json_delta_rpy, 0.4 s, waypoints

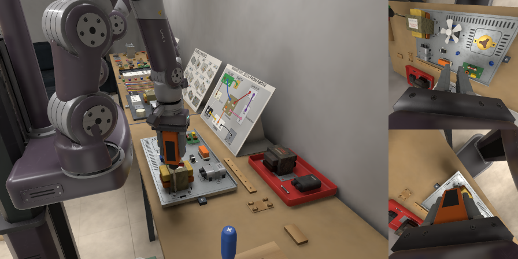R 259 -75 166, 0 0 -100, -87 50 0, 46. L 361 223 164, 0 -42 -91, 0 91 -42, 19. Base. Camera 119 -731 568, 27 85 -45, 95 -31 -3

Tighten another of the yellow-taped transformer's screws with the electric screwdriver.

{"right": {"position": {"x": -2.2, "y": 0.2, "z": -0.3}, "rotation": {"roll": 0.2, "pitch": 0.1, "yaw": -0.2}, "grip": 0.39}, "left": {"position": {"x": 0.6, "y": -0.2, "z": -0.1}}, "base": {"forward": -0.1, "left": 0.0, "turn_left": 0.0}}
